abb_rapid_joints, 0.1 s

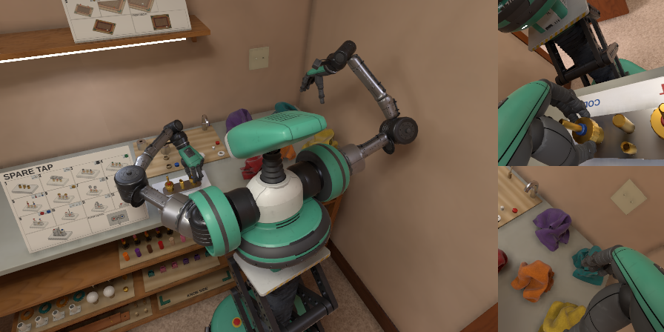R joints 51 108 11 112 113 -98 25, 331 -372 388, 0 0 -100, 100 0 0, 96, tips 15 -12 123, 21 106 124, 4 106 125, -13 107 122, -28 104 102. L joints 102 34 -92 82 126 -105 -111, 454 126 79, 0 0 -100, 96 28 0, 27, tips 15 -26 124, 24 -68 125, 5 -68 125, -10 -43 56, -22 -42 51. Torso joints 210. Base. Camera -436 380 920, 65 -39 -66, -51 -86 0
T_ROB_R: MoveAbsJ [51.4,108.0,11.0,112.3,112.8,-97.5,24.7], vmax, fine, tool0;
T_ROB_R: g_MoveTo 96.0;
T_ROB_R: Set_thumb [15.0,-12.1,123.1];
T_ROB_R: Set_index [21.1,105.7,124.2];
T_ROB_R: Set_middle [4.0,106.3,125.3];
T_ROB_R: Set_ring [-12.5,106.7,121.6];
T_ROB_R: Set_little [-28.2,104.4,102.2];
T_ROB_L: MoveAbsJ [101.6,34.4,-91.6,81.8,125.8,-105.3,-111.4], vmax, fine, tool0;
T_ROB_L: g_MoveTo 26.9;
T_ROB_L: Set_thumb [14.9,-26.2,123.9];
T_ROB_L: Set_index [23.9,-67.9,125.2];
T_ROB_L: Set_middle [5.3,-68.4,124.7];
T_ROB_L: Set_ring [-10.0,-42.5,55.9];
T_ROB_L: Set_little [-21.8,-42.3,50.8];
Set_torso [210.5];
Set_base [0.0,0.0,0.0];

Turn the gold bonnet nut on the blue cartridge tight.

T_ROB_R: MoveAbsJ [51.5,107.9,11.0,112.3,112.7,-97.5,24.7], vmax, fine, tool0;
T_ROB_R: Set_thumb [14.9,-12.0,123.1];
T_ROB_L: MoveAbsJ [101.7,34.2,-91.7,81.5,125.8,-105.5,-111.3], vmax, fine, tool0;
T_ROB_L: g_MoveTo 12.4;
T_ROB_L: Set_thumb [14.9,-46.2,117.9];
T_ROB_L: Set_index [21.9,-55.8,122.2];
T_ROB_L: Set_middle [6.3,-59.3,121.7];
T_ROB_L: Set_ring [-10.0,-43.1,55.8];
T_ROB_L: Set_little [-21.1,-41.5,51.4];
